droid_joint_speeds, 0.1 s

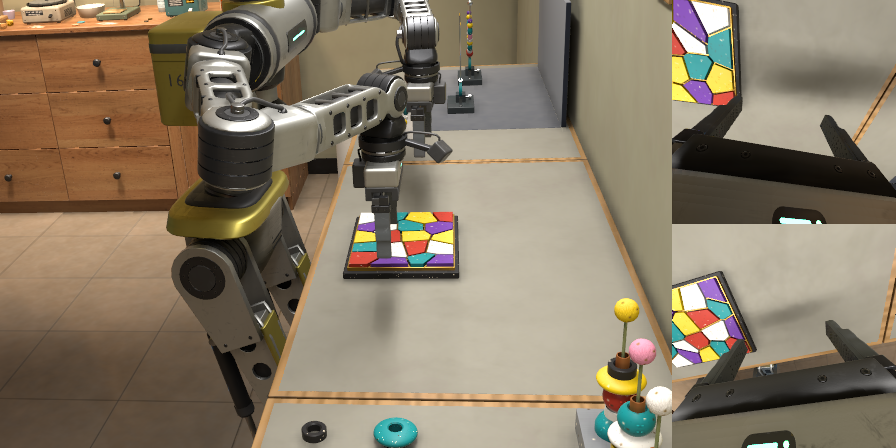R joints 76 70 -86 139 -99 88 64, 291 -234 131, 0 0 -100, 9 -100 0, 110. L joints 84 61 -93 139 -99 87 79, 290 196 131, 0 0 -100, -2 100 0, 110. Torso joints 446. Base. Camera 504 -1385 661, -22 89 -40, 97 22 -7

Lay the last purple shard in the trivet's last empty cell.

[0.05, -0.29, 0.06, -0.58, 0.09, 0.03, -0.30, 0.00, 0.00, -0.01, 0.00, -0.03, 0.01, 0.00, -0.02, 0.00, -0.001, 0.000, 0.000, 0.00]
